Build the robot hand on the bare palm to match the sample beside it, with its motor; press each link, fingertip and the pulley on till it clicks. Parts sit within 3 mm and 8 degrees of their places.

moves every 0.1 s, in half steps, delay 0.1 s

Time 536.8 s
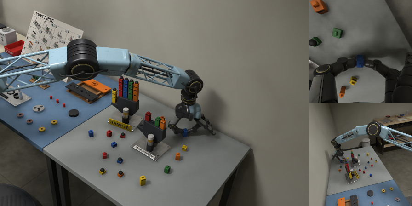C535 R557747544504600501599496511016t500478658i530624657m500517661r470624657e449642513

R498486500t500514492m500477485r500493506
R498466500i500492506m500479487r500492506
R498436500500498498500t500514493i500492506m500478487r500492506e490464490
R496410498500496500500i500492506r500492506
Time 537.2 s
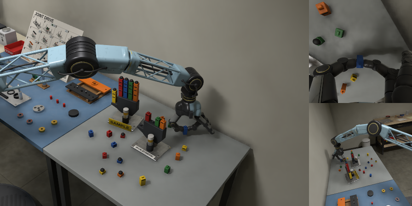C535 R556742544504600501599496512012t500480656i530616664m500515659r470616664e448640513

R484394492500492500500i500492505r500492505
R470392488500484500500i500492505r500492505
R448400478500472500500i500492505r500492505
R432412472500460502500i500492505r500492505
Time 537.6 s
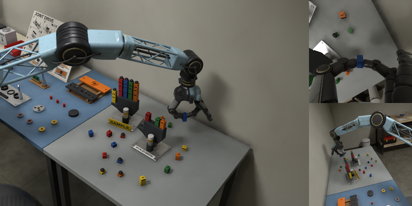C535 R552720542505600501598494521011t500480657i530606671m500515659r470607670e443625509

R420426466500454502500r500492504
R414438464500452502500e440410438
R410448462500450504500e438420436
R410460462500450504500r500496501e440430442
